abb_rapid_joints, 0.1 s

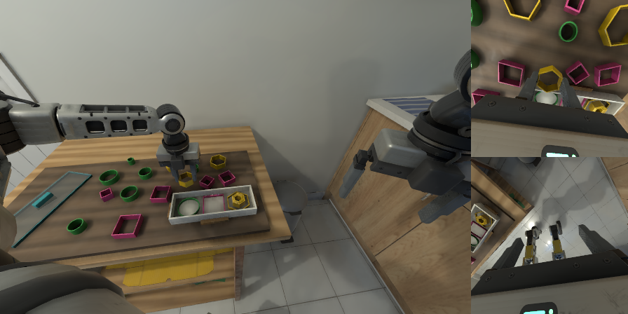R joints 97 40 -81 114 -79 100 -104, 377 -129 1040, 0 0 -100, 0 -100 0, 110. L joints 84 69 -99 107 84 -77 68, 403 333 873, 0 0 -100, 49 -87 0, 44. Torso joints 410. Base. Camera 117 34 1291, 69 30 -66, 40 -92 0
T_ROB_R: MoveAbsJ [97.1,40.1,-81.4,114.4,-79.5,99.6,-104.4], vmax, fine, tool0;
T_ROB_R: g_MoveTo 110.0;
T_ROB_L: MoveAbsJ [84.1,69.4,-98.6,107.4,83.7,-77.1,68.0], vmax, fine, tool0;
T_ROB_L: g_MoveTo 43.6;
Set_torso [409.7];
Set_base [0.0,0.0,0.0];

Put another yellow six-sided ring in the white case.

T_ROB_R: MoveAbsJ [97.0,40.1,-81.5,114.5,-79.6,99.5,-104.4], vmax, fine, tool0;
T_ROB_L: MoveAbsJ [86.8,64.0,-99.0,110.2,84.6,-79.5,76.2], vmax, fine, tool0;
T_ROB_L: g_MoveTo 38.6;
Set_torso [411.0];
Set_base [-0.2,0.0,0.0];
